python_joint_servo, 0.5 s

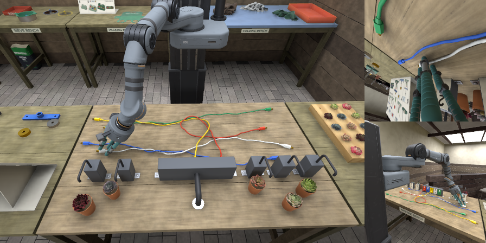R joints 47 -32 86 67 -79 43 -149, 581 -400 22, 1 -58 -82, -2 82 -58, 28. Torso joints 910. Base. Camera 1082 -66 719, -69 2 -72, 3 100 0
arm.servo_j([0.828, -0.559, 1.495, 1.169, -1.371, 0.743, -2.593])
arm.gripper.move(0.028)
torso.move(0.910)
base.move(0.000, 0.000, 0.000)

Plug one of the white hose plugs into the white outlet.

arm.servo_j([0.828, -0.559, 1.500, 1.166, -1.374, 0.742, -2.588])
arm.gripper.move(0.000)
